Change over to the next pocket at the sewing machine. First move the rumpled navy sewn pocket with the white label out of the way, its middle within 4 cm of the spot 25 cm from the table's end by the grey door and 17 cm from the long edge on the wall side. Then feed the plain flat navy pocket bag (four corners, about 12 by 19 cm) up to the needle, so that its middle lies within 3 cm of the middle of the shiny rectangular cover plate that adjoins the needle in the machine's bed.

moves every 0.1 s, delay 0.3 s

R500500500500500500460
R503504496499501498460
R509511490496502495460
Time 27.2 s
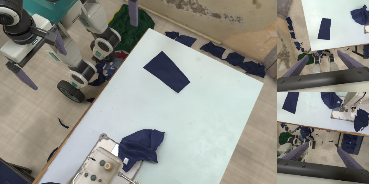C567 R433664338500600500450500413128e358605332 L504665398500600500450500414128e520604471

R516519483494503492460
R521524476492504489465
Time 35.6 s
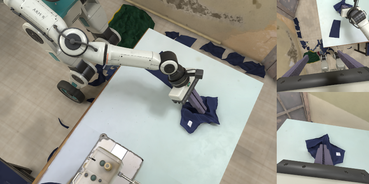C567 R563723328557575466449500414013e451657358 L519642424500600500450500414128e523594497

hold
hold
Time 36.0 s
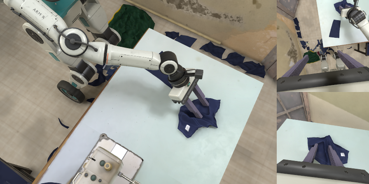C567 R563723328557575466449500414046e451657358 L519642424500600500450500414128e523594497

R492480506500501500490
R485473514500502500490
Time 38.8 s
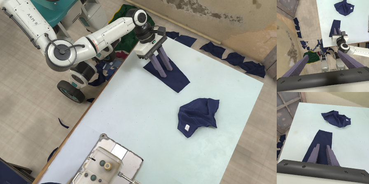C567 R530725370548579461437500422030e441660348 L519642424500600500450500414128e523593497

hold
hold
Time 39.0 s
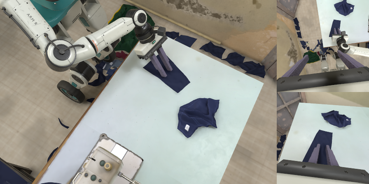C567 R530725370548579461437501422015e441660348 L519642424500600500450500414128e523593497

R499505500
R500499500500500500500
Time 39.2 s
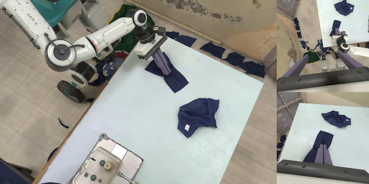C567 R530725370549578461437501422002e441660348 L519642424500600500450500414128e523593497

R499492499500500501500
R498483497
R495474493
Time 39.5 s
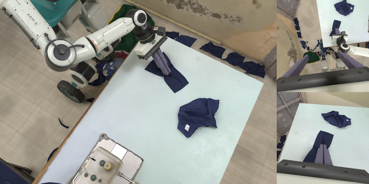C567 R530725370549578461437501422002e441660348 L519642424500600500450500414128e523594497

R493469489
R492474486
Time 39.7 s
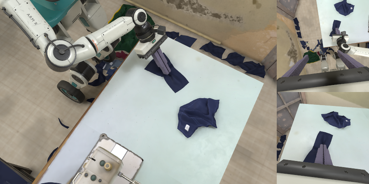C567 R530722370548578461437500422002e441660348 L519642424500600500450500414128e523594497

R493484487
R496493492
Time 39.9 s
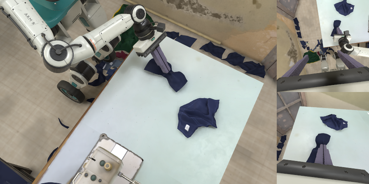C567 R528714367548578461437500422002e439655344 L519642424500600500450500414128e523594497

hold
hold
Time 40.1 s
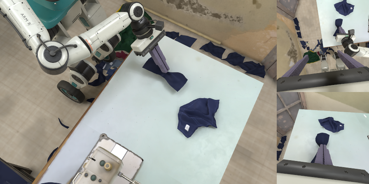C567 R527711365548578461437500422002e438654342 L519642424500600500450500414128e523594497

hold
hold
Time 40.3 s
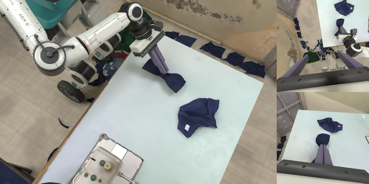C567 R526710363548579461437500422002e437653341 L519642424500600500450500414128e523594497

hold
hold
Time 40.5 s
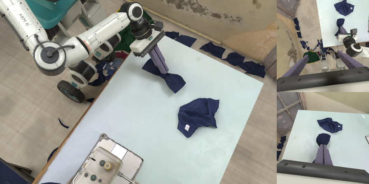C567 R526710363548579461437500422002e437653341 L519642424500600500450500414128e523594497

hold
hold
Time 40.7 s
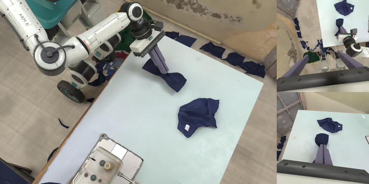C567 R526710363548578461437500422002e437653341 L519642424500600500450500414128e523593497

hold
hold
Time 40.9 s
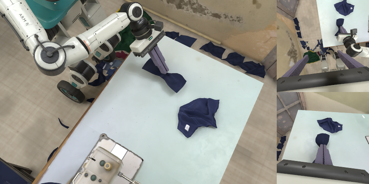C567 R526710363548578461437500422002e437653341 L519642424500600500450500414128e523593497

hold
hold
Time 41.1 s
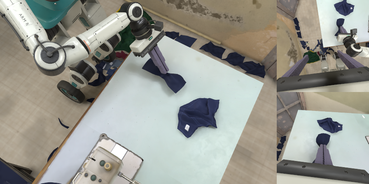C567 R526710363548578461437500422002e437653341 L519642424500600500450500414128e523593497

hold
hold
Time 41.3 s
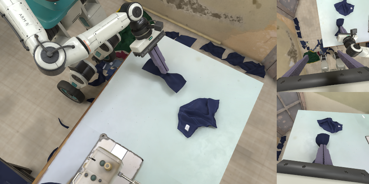C567 R526710363548578461437500422002e437653341 L519642424500600500450500414128e523593497

hold
hold
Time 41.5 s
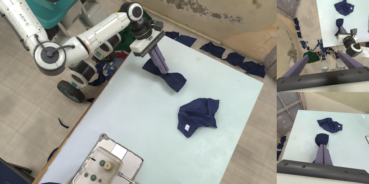C567 R526710363548578461437500422002e437653341 L519642424500600500450500414128e523593497

R494500491500501500500
R488500481
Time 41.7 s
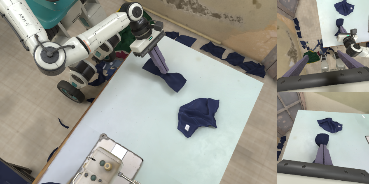C567 R526710363548578461437500422002e437653341 L519642424500600500450500414128e523593497

R483500471501501500500
R479500464
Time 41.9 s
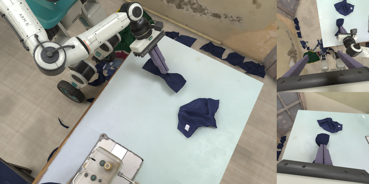C567 R526710363548578461437500422002e437653341 L519642424500600500450500414128e523593497

R476501459500502500500
R474501457
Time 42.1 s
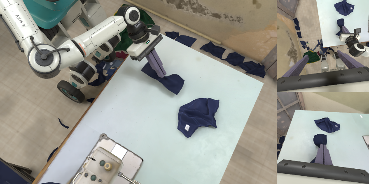C567 R523710358548578461436500423002e434652338 L519642424500600500450500414128e523594497

R474500456500502501500
R474500456
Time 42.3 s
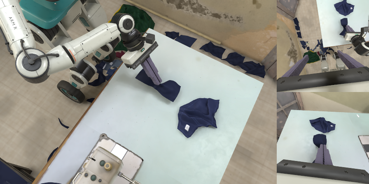C567 R518710349548579461436501423002e427651333 L519642424500600500450500414128e523594497

R474500456500502500500
R474501456
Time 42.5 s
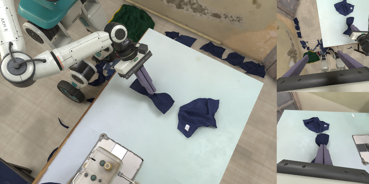C567 R512710339547579460435501424002e418649329 L519642424500600500450500414128e523594497

R474501456500502500500
R474501456
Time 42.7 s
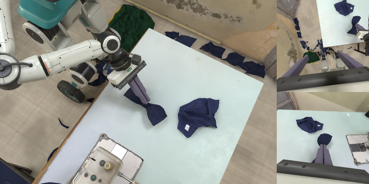C567 R507710329546579460434500425002e410647326 L519642424500600500450500414128e523594497

R474500456499502500500
R474500457
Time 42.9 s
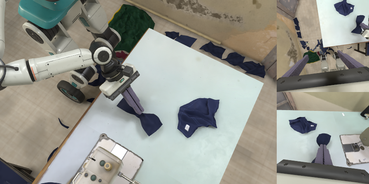C567 R500710317546579459433501426002e398644323 L519642424500600500450500414128e523594497

R475501459500502500500
R478502463
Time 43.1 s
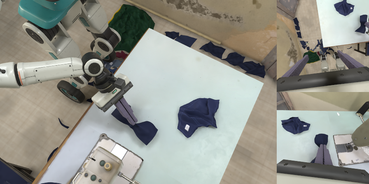C567 R496710309545579458432500427002e395642323 L519642424500600500450500414128e523594497

R484507471
R489514480500501500500
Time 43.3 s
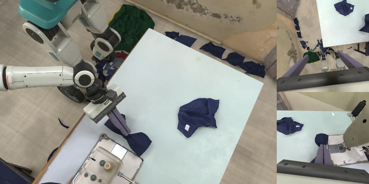C567 R490710300545579458431500427002e388640322 L519642424500600500450500414128e523594497

R493519489
R497521494
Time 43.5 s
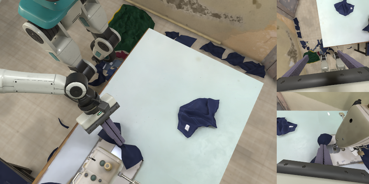C567 R486711292545579457431500428002e384639322 L519642424500600500450500414128e523594497

R499520496
R499517497500500500522
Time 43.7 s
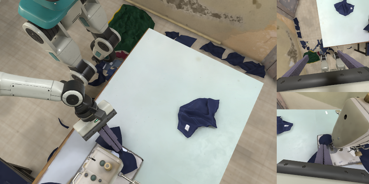C567 R484715288544579457430501428002e382639323 L519642424500600500450500414128e523594497

R499511499
R500504500
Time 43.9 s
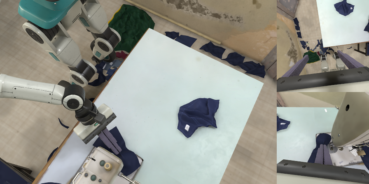C567 R483720287544579457430500429002e383641323 L519642424500600500450500414128e523594497

hold
hold
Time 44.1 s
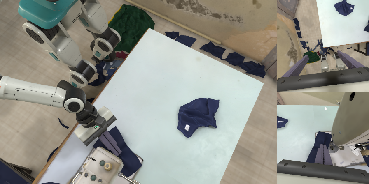C567 R483723286544579457430501428002e384642323 L519642424500600500450500414128e523594497

hold
hold
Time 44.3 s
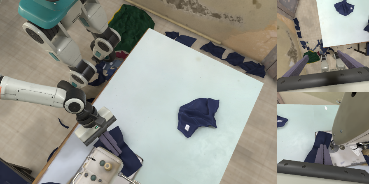C567 R483723286544579457430501428013e384642323 L519642424500600500450500414128e523593497

hold
R500490502
R499480506
R498473515
